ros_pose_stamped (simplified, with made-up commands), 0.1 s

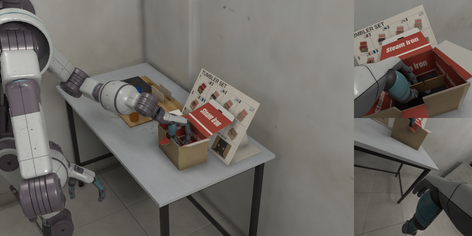R 170 -189 685, 0 1 -100, 91 -42 0, 97, tips 22 -1 153, 30 117 154, 6 117 154. L 623 -139 785, 10 -20 -97, -98 -17 -6, 12, tips 21 -42 154, 34 -74 155, 9 -74 154. Base. Camera -42 -1665 1926, 33 79 -52, 92 -40 -1
right_pose: {position: {x: 0.1702, y: -0.1895, z: 0.6846}, orientation: {x: -0.844, y: -0.537, z: -0.002, w: 0.002}}
right_gripper: {position: 0.0973}
right_thumb: {thumb_x: 0.0217, thumb_y: -0.0010, thumb_z: 0.1532}
right_index: {index_x: 0.0298, index_y: 0.1165, index_z: 0.1545}
right_middle: {middle_x: 0.0059, middle_y: 0.1170, middle_z: 0.1544}
left_pose: {position: {x: 0.6229, y: -0.1387, z: 0.7855}, orientation: {x: 0.758, y: -0.642, z: 0.104, w: 0.047}}
left_gripper: {position: 0.0124}
left_thumb: {thumb_x: 0.0213, thumb_y: -0.0415, thumb_z: 0.1535}
left_index: {index_x: 0.0338, index_y: -0.0744, index_z: 0.1547}
left_middle: {middle_x: 0.0092, middle_y: -0.0744, middle_z: 0.1543}
base: {forward: 0.0000, left: 0.0000, turn_left: 0.000}

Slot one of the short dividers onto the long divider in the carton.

right_gripper: {position: 0.0977}
right_index: {index_x: 0.0297, index_y: 0.1162, index_z: 0.1547}
right_middle: {middle_x: 0.0059, middle_y: 0.1171, middle_z: 0.1544}
left_pose: {position: {x: 0.6229, y: -0.1387, z: 0.7870}, orientation: {x: 0.758, y: -0.642, z: 0.104, w: 0.047}}
left_gripper: {position: 0.0128}
left_thumb: {thumb_x: 0.0218, thumb_y: -0.0409, thumb_z: 0.1535}
left_index: {index_x: 0.0337, index_y: -0.0745, index_z: 0.1547}
left_middle: {middle_x: 0.0092, middle_y: -0.0745, middle_z: 0.1543}
base: {forward: 0.0000, left: 0.0001, turn_left: 0.000}
